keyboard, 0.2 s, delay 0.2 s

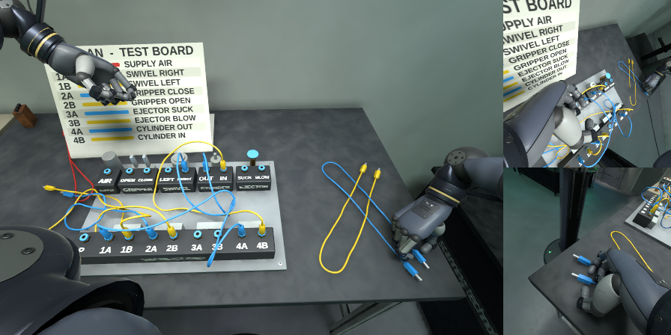R 364 541 211, 13 93 -35, -94 0 -34, 13, tips 17 27 107, 18 67 107, 6 43 75, -10 40 66, -21 39 59. L -259 278 417, 59 44 -67, -38 -58 -72, 13, tips 17 -27 107, 17 -67 107, 7 -43 74, -10 -40 66, -21 -39 60. Base. Head 26 49. Camera 526, 0 75 66, 100 0 0

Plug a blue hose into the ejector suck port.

R> x1 index -1 -1 1
